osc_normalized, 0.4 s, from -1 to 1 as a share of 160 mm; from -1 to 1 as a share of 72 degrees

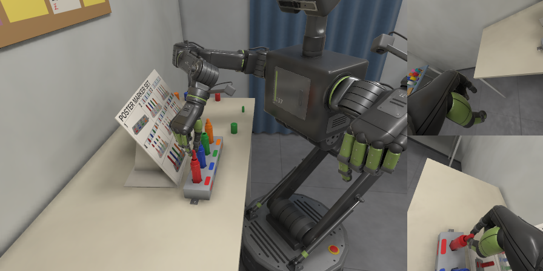R 484 34 155, 1 7 -100, 92 39 4, 1, tips 16 34 124, 16 55 126, 7 45 63, -10 43 56, -22 42 51. L 340 430 301, 0 0 -100, -100 9 0, 27, tips 15 -17 125, 15 -75 125, 6 -44 74, -10 -41 66, -21 -39 59. Base. Camera 700 627 599, -34 -78 -53, -89 44 -8

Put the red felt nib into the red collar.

[0.002, 0.003, -0.082, 0.000, 0.000, 0.000, 1.00, -0.006, -0.033, 0.012, -0.006, 0.031, 0.014, 0.000, 0.000, 0.000, 0.000, 0.000, 0.000, 0.000, 0.000, 0.000, 0.000, 0.000, 0.000, 0.000, 0.000, 0.000, 0.43, 0.000, 0.000, 0.000, 0.000, 0.000, 0.000, 0.000, 0.000, 0.000, 0.000, 0.000, 0.000, 0.000, 0.000, 0.000, 0.000, 0.000, 0.000]
